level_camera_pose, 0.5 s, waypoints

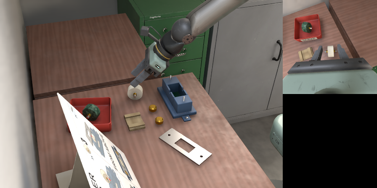R -20 691 973, -65 76 2, 3 0 100, 50. Camera 774, 0 61 79, 100 0 0
R495673493435576502503500600050

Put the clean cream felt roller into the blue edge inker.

R495681493435576502503500600050
